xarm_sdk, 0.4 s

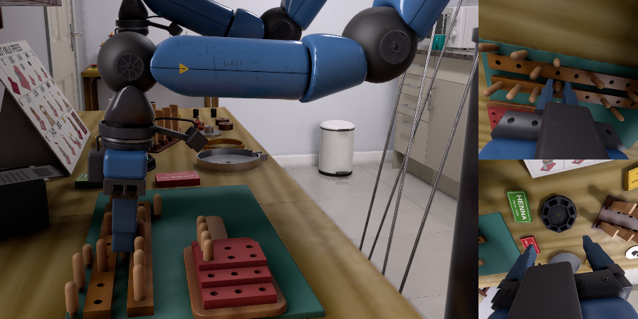R 582 -261 166, 0 0 -100, 0 -100 0, 94. L 602 227 44, 9 0 -100, -1 -100 0, 22. Base. Camera 569 869 316, -18 -95 -26, -98 18 0
right.set_servo_cartesian([582.2, -261.0, 165.9, 180.0, 0.0, 0.0])
right.set_gripper_position(850)
left.set_servo_cartesian([601.6, 227.2, 43.8, -179.9, -4.9, -0.7])
left.set_gripper_position(200)
base.move(0.0, 0.0, 0.0)

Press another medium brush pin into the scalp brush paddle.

left.set_servo_cartesian([601.7, 227.3, 44.6, -179.9, -5.0, -0.7])
left.set_gripper_position(1)
base.move(-0.1, 0.0, 0.0)
